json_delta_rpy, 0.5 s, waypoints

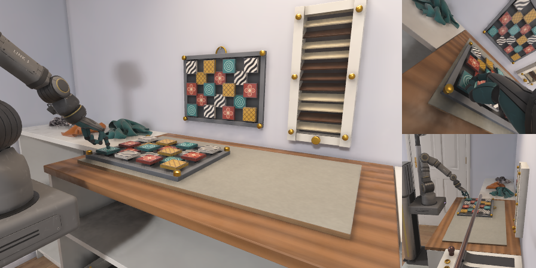R 362 116 48, -5 3 -100, 97 -25 -5, 0, tips 27 66 79, 23 93 102, 4 33 54. Base. Camera -126 -616 270, 82 54 -21, 55 -84 -1

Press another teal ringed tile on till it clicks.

{"arm": {"position": {"x": 8.3, "y": -11.3, "z": 17.1}, "rotation": {"roll": -0.1, "pitch": 3.1, "yaw": 0.0}, "thumb": {"thumb_x": 0.0, "thumb_y": -0.1, "thumb_z": 0.0}, "index": {"index_x": 1.6, "index_y": 0.2, "index_z": 0.4}, "middle": {"middle_x": 0.0, "middle_y": 0.1, "middle_z": 0.6}}, "base": {"forward": 0.1, "left": 0.0, "turn_left": 0.0}}
